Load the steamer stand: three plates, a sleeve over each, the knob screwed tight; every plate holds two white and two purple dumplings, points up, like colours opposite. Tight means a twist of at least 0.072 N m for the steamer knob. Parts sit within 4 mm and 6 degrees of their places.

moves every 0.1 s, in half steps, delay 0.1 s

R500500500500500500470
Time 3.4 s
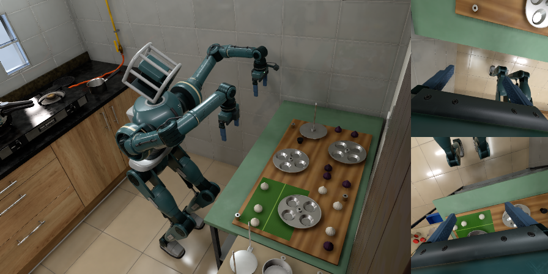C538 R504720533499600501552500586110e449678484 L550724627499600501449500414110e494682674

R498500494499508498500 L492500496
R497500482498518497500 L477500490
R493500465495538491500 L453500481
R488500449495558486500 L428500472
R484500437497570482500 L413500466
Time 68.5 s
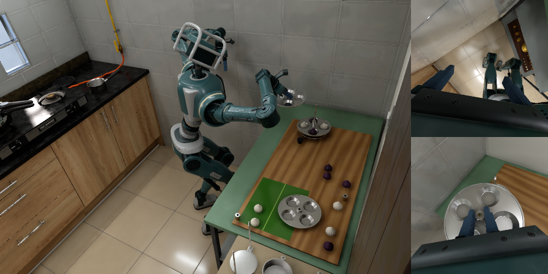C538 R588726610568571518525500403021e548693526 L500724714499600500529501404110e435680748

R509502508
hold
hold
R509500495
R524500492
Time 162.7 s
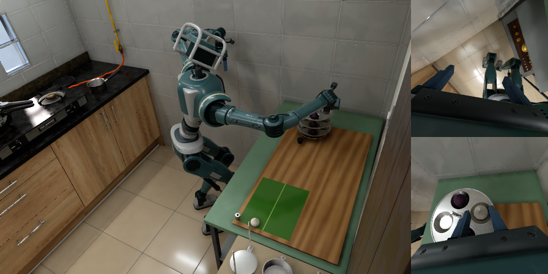C538 R632739593526571566592501462042e549711522 L500724714499600500529500404110e434680748

R475490395500554500500
R474502391500558500500
R471510391500560500500
R467512392501560502500
R463514392501558502500
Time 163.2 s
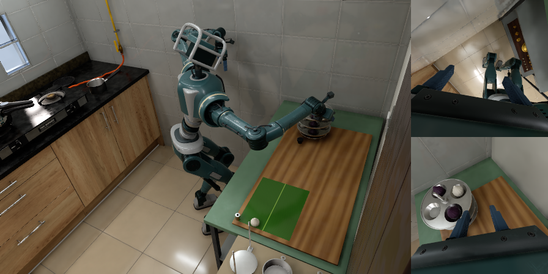C538 R625738566554571546564500423046e530712506 L500724714499600500529500404110e434680747

R457514395500556500500
R450514399498556501500
R443514403498554501500
R438514404500552500500
R434514407501550502500e426524489
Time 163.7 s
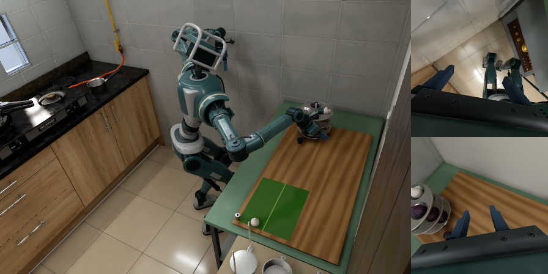C538 R610742535570571508511500401046e504718497 L500724714499600500529500404110e434680747

R429514411501548502500e432522494
R425514416500546500500e424518496
R421514417498546501500e427518500
R419512418500546500500
R421516420501544502500
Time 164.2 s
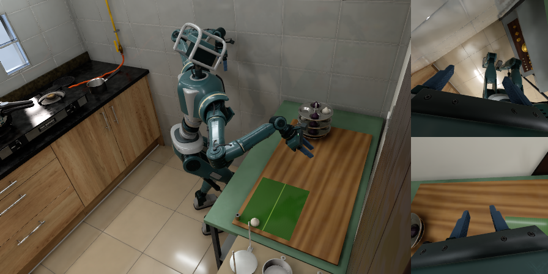C538 R592745513567571479470500405046e487723496 L500724714499600500529501404110e434679748

R418516419500544503500
R416518421498546501500e440512514
R416520423500548500500e444514515
R416520423500550500500e449512516
R414522425500550500500
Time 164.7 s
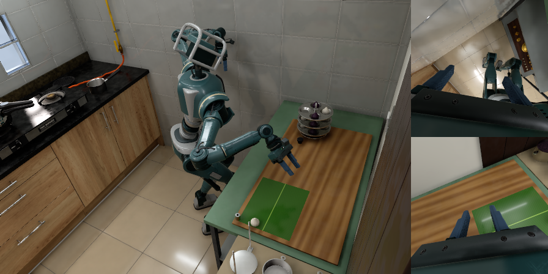C538 R569750490552571452432500427046e469726499 L500724714499600500529500404110e434680747

R413526426500550500500
R411528427500552503500e465504514
R412528429500554503500e476506511
R414530430500552500500e477508513
R412534431500552500500
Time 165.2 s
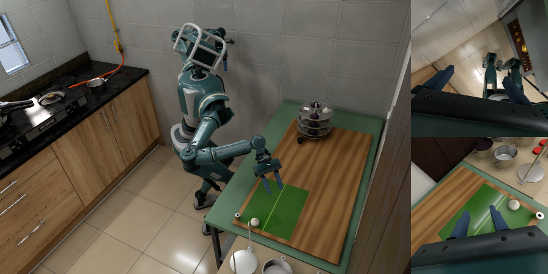C538 R542758468518571432404500474046e456728505 L500724714499600500529500404110e434680748

R416538433500550500500e484482505
R425538442500546500500e492466499
R447534460498532501500e499462496
R470528478498518501500e502472496
R488516491500508500500e505482496
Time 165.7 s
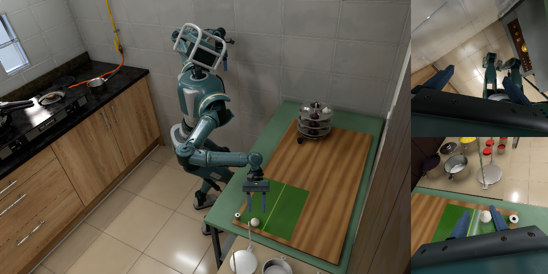C538 R523768453491571430401500513046e454721505 L500724714499600500529500404110e434680747

R499506498e502496499
Re500502500
hold
R500502500
R500510500e502494499
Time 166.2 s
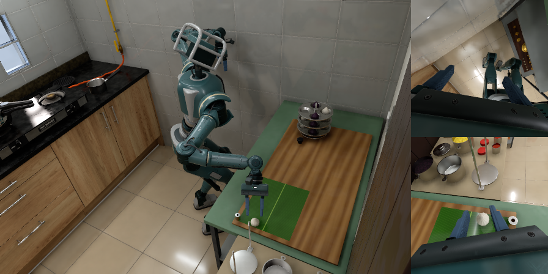C538 R522769452489571430401500515046e455721505 L500724714499600500529500404110e434680747

R500524500e509486495
R500538500e511484494
R500546500500500500497e514478492
R500540500500500500496e515480491
R500526500e515486493
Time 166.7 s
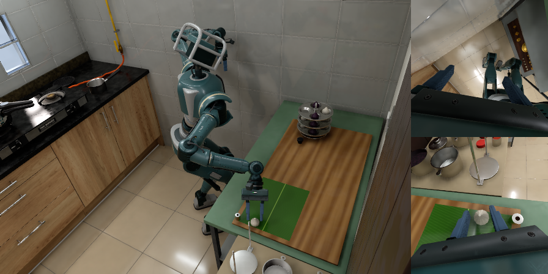C538 R522779452489571430401500515042e458716503 L500724714499600500529500404110e434680748

R500512500500500500497e508488497
Re506488498
R500500500502500499497
hold
R500500500500500500497
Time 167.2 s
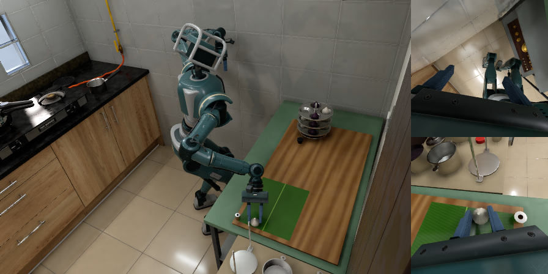C538 R522781452489571431401500515036e459714502 L500724714499600500529501404110e434680747

hold
R500496500
R501484502
R506468508500498500497
R523452523500490500496
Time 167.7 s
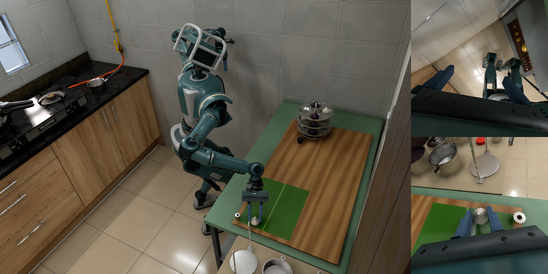C538 R522778452489571430401500515033e459713502 L500724714499600500529501404110e434680747

R539444541500482500508
R554448554500478500508
R566458566500474500500
R573468572500470500500e529500488
R574474574500468500500e530506487
